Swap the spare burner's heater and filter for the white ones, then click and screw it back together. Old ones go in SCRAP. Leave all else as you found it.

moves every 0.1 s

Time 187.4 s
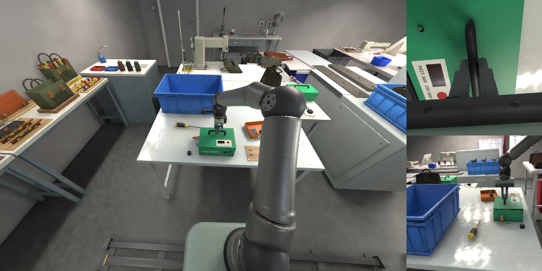C546 R523650401500600500503500600011e553551326

hold
R500501500
R500502500
R500503499
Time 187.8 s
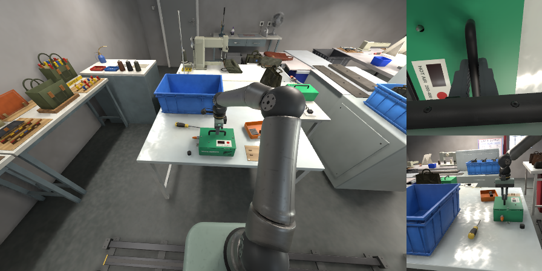C546 R523651401500600500503500600011e553551326

R499504499
R500503500
R500503500
hold
hold
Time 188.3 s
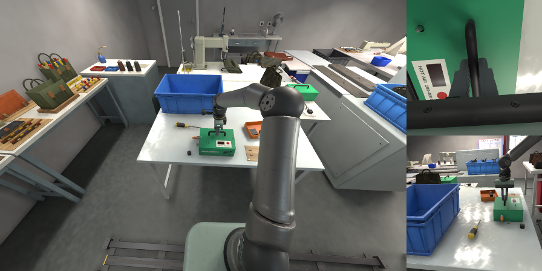C546 R523652401500600500503500600011e553551327

R500503500500500500519
hold
hold
hold
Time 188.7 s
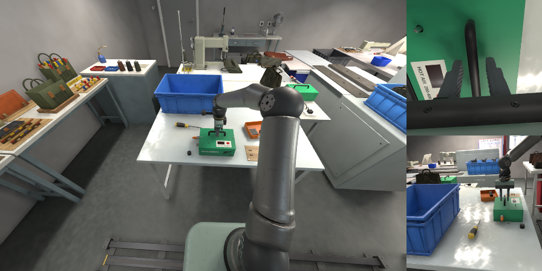C546 R523653401500600500503500600030e553552327

R500495500
R499488500
R495482497
R487478493
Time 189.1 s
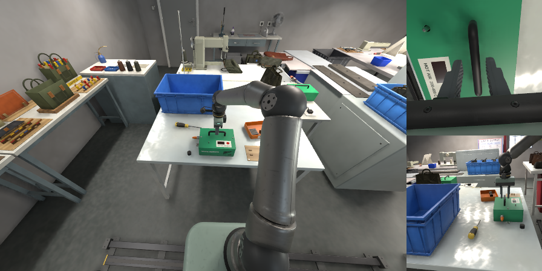C546 R522648400500600500503500600030e552550325

R474480488500500500515
R462490482e487491493
R456501478
R455509477
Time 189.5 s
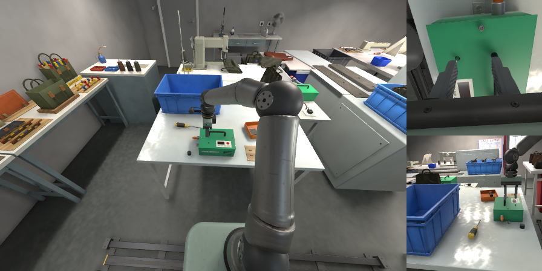C546 R505644392500600500503500600045e547546322

R456517478
R458524480
R461529481
R465531482
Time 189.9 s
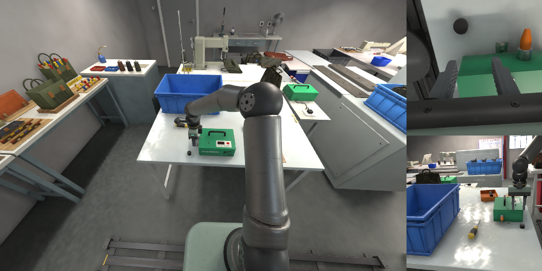C546 R487655383500600500503500600045e537547324

R472528485
R481519491
R489510495
R496504498
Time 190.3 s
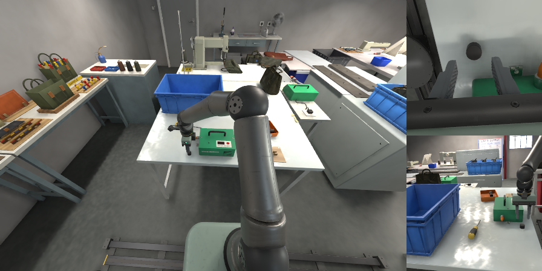C546 R479663379500600500503500600045e531551327

hold
hold
hold
R500505500
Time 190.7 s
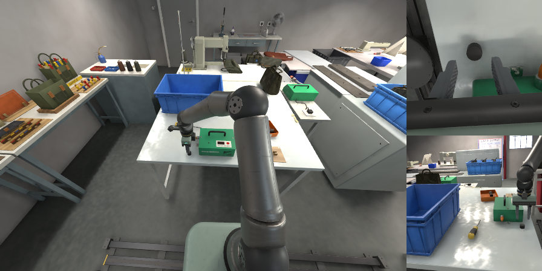C546 R479663379500600500503500600045e531551327

R500511500
R500518500
R500523500
R500522500
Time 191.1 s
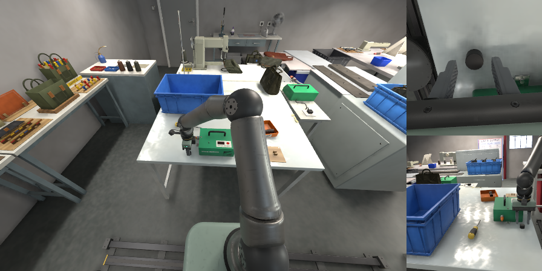C546 R479671379500600500503500600045e529554329

R500516500
R500509500
R500506500500500500460
R500502500500500500460
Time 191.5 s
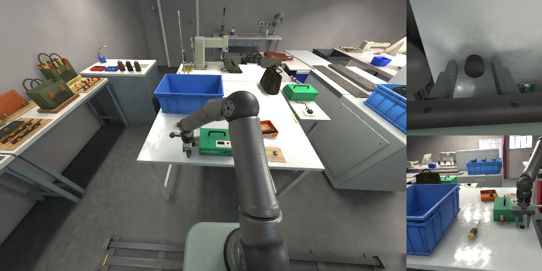C546 R479675379500600500503500600030e528557331

R500500501500500500460
R500500501500500500490
R500499500500500500490
R501493500500500500490
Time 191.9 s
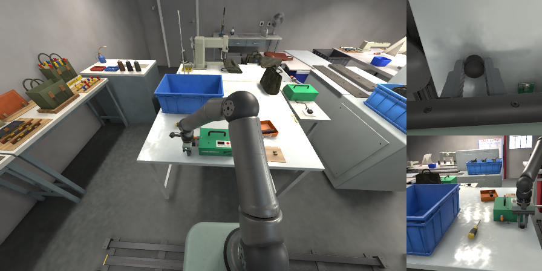C546 R479675379500600500503500600025e528557331

R502485500
R507473501
R513463502
R519458504
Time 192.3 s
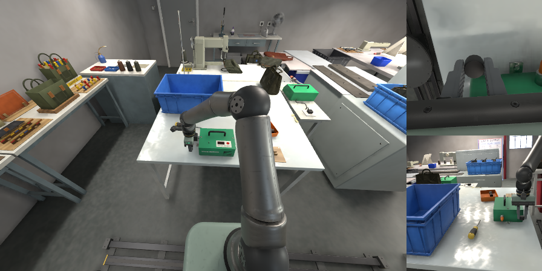C546 R483662380500600500503500600025e532551327

R524460505
R531468506
R538476507
R541485508
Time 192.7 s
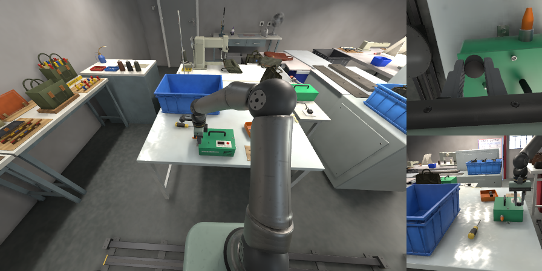C546 R498649383500600500503500600025e541544320

R540493508
R530503506
R519509504
R508510502e506505504
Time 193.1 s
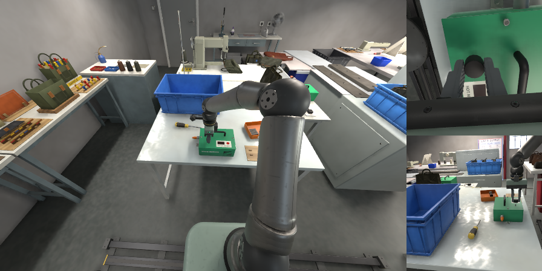C546 R510650385500600500503500600025e547543319

R502507501e504504503
R500504500
hold
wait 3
R501501500
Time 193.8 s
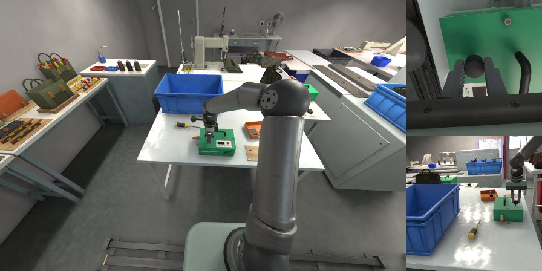C546 R510651385500600500503500600025e548544320

R501503500
R500506500
R500508500
R500509500
